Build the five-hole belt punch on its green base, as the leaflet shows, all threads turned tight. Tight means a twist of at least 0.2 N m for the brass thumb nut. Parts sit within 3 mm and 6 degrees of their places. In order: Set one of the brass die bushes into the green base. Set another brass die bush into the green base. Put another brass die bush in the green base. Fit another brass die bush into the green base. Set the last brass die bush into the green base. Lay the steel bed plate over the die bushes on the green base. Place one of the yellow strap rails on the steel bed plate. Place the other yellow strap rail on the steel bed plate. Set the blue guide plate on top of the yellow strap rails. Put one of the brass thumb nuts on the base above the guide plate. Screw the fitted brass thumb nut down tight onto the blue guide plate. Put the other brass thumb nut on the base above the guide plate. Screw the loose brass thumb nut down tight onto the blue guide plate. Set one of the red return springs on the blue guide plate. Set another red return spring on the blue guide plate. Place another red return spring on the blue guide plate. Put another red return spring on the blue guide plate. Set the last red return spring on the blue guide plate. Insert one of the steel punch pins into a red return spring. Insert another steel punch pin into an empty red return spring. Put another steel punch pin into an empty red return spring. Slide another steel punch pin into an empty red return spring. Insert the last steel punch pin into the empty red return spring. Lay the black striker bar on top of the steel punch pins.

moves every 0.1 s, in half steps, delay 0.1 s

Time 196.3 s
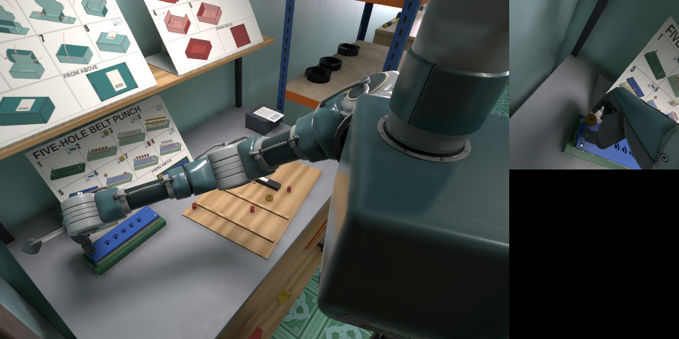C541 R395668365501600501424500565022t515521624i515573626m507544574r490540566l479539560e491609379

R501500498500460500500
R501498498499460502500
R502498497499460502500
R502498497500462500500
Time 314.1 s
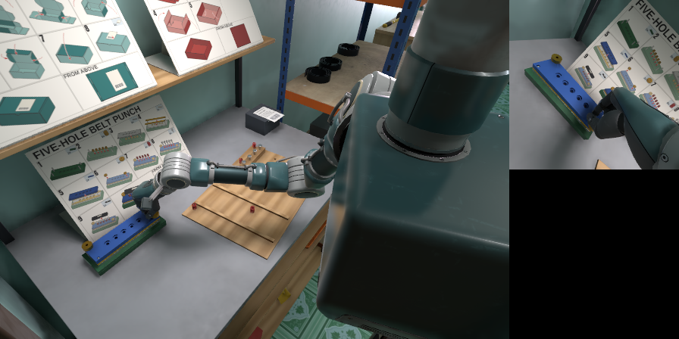C541 R430668391498600499407499535000t523550618i517554624m507545563r490543556l478542551e537628391

Rt496513492i505474486
hold
Rt496512492i505475487
Rt495507495i503480491m500501498r500501498l500501499
Rt492484504i498508503m500499502r500499502l501499502
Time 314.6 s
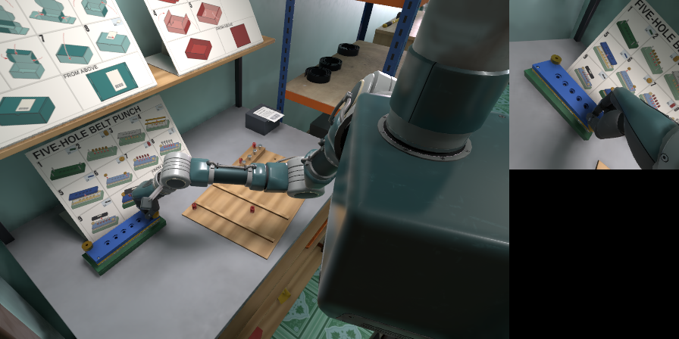C541 R430668390498600499407498536000t524550618i517553624m507545563r490543556l478542551e536628391

Rt492488504i497509503m499498512r500497511l501497509
R506500499t493483503i496511502m499499509r500498508l501498506
Rt494480503i497513501m500500505r500499504l500499504
Rt493473503i498514500m500500502r500500502l500500502
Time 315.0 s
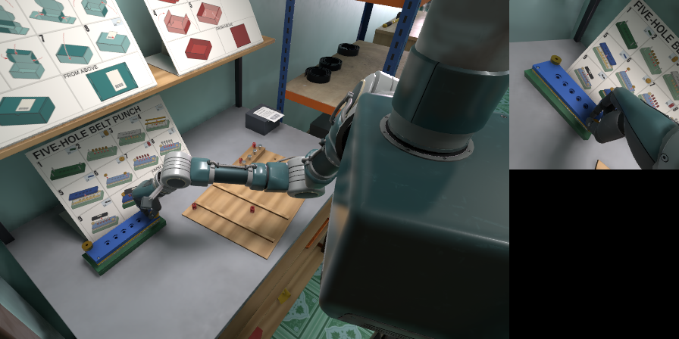C541 R430667390498600499407498536000t520540621i515562627m506543571r490541564l479539557e536628391

Rt494471502i499516500m500500502
Rt499488501m500500502r500500502
Rt501499500
Rt502505500m500500501
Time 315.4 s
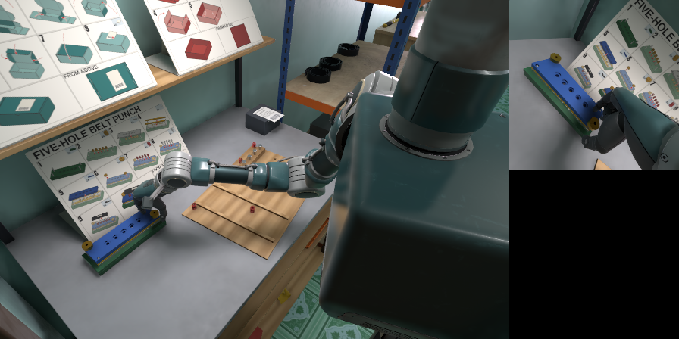C541 R431668391498600499407499536037t514510624i514579627m506543573r490540566l478539559e536628391

Rt501504500i500500499
Ri500499499
hold
Rt500501500i501499500
hold
Ri501499500
hold
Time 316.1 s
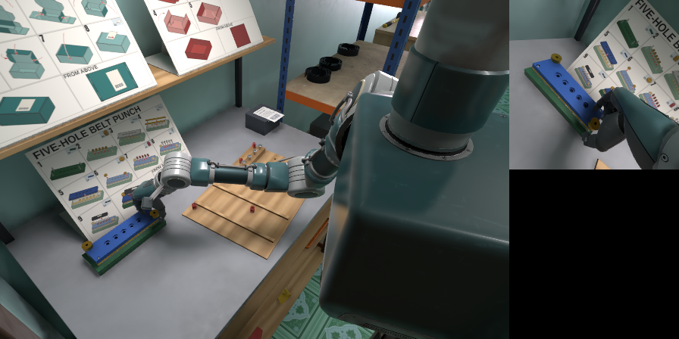C541 R430668391498600499407499536031t515515624i514579626m506543574r490540566l479539559e536628391

Ri500499499
Ri500499499
hold
hold
R500498497
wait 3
R507500505501500498500t500505500i500495500
R510502510503500495500
R509500509
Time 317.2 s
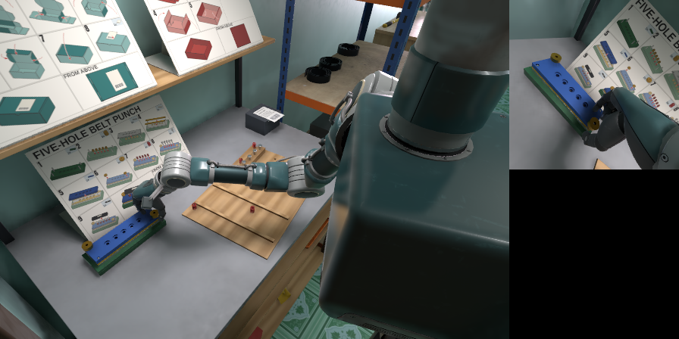C541 R431668392499600500407499536026t515518624i515575625m506543574r490540566l479539559e536628391

Rt500502500i500497500
Rt500510499i501489498m500500498r500500498l500500499
Rt499500500i500499500m499500500r500499500l500500501
Rt500507499i501493499m500500499r500500499l501500499
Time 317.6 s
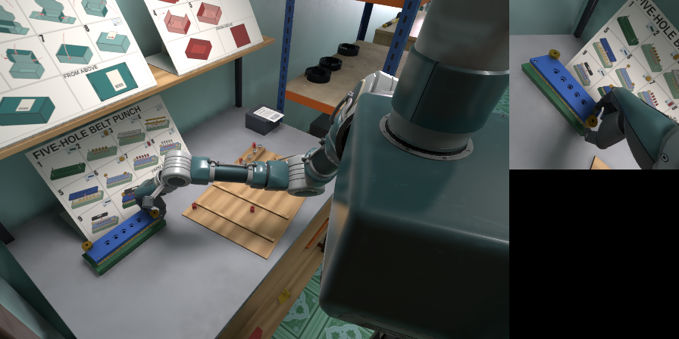C541 R432668392501600501407500536015t515525624i516567624m506543573r490540565l478539559e536627392

Rt500500501i499499501m500500501r500500501l501500501
Rt500502501
Rt499502501i499498501l500500501
Rt500504500i500495500
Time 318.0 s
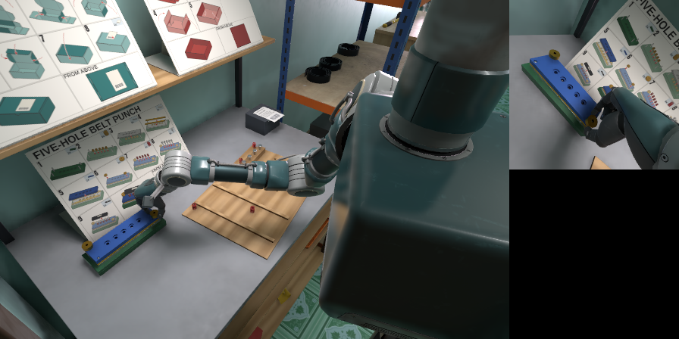C541 R432668392501600501407500536014t515526624i515566625m506543574r490540566l479539560e536627392

Rt500505500i501494500
Rt501505499i501494499
Rt502517495i503482494m500500498r500500498l500500498
Rt503529489i505472487m500500497r500500497
Rt504532487i506469485m500500497r500500497l501500497
Rt504533486i506468485m500500497r500500497
R502498497500502500500m500500497r500500497l501501498
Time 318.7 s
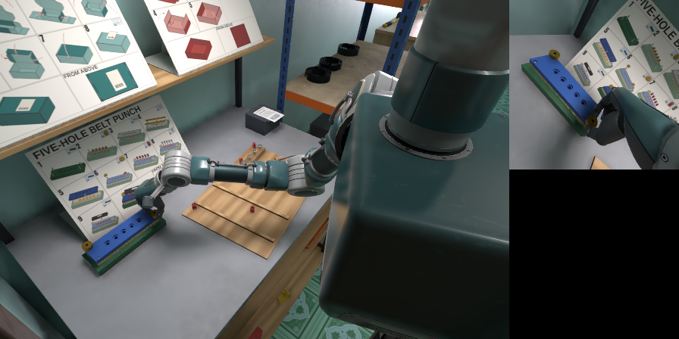C541 R431668392501600501406500535008t515529624i515562625m506543572r490540564l479539558e536627392

R502498497500508500500m500500497r500500497l500500498
R501498498500514500500m500500497r500500497l500500498
R501498498500518500500
R501498498500520500500m500500497r500501497l500501498
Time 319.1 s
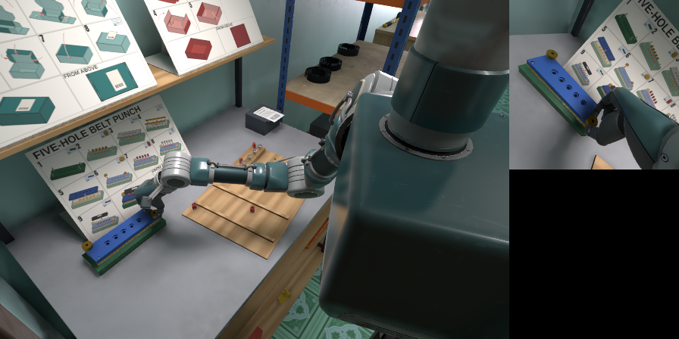C541 R431668392501600501408500540008t514530624i515562626m506544568r490540560l479540555e536628391

R501498498500520500500
R501498498500518500500t508532486m500500497l500501498
R503498500500512500500
Rm500501498r499501499l500501499
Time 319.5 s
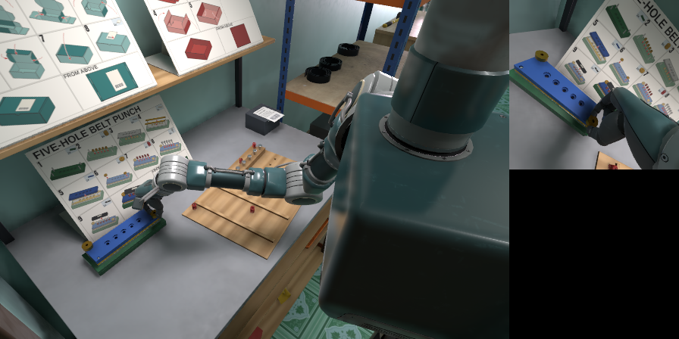C541 R431668392500600500415500552008t511530624i516562626m507544565r490541557l479541552e534630387

hold
hold
R501498498501508498500t510532486i505469485r500502499l500500499
R501498498501516498500
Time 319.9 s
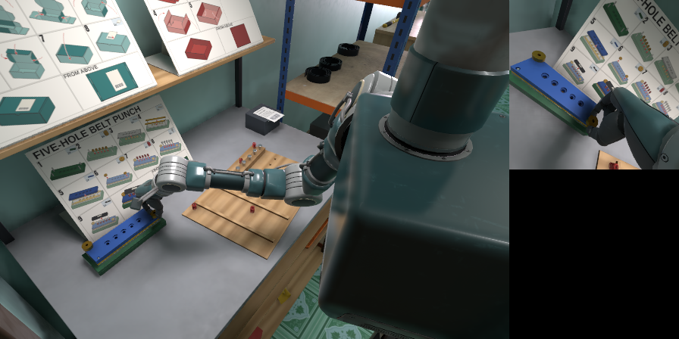C541 R431668392500600500416500554008t511530624i516562626m507545563r490542556l478542551e534630386

R503498500500520500500
R503498500502520501500t511532486
hold
Rt503528488i505469485
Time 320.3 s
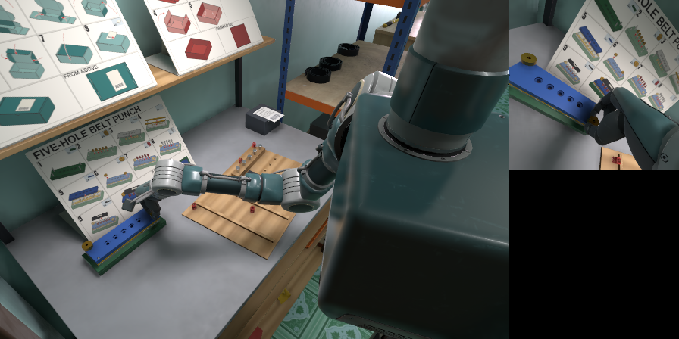C541 R431668392500600500424500565005t519533623i517562625m507545563r490543556l478542551e532631383

hold
hold
R503498500500500500500
hold
hold
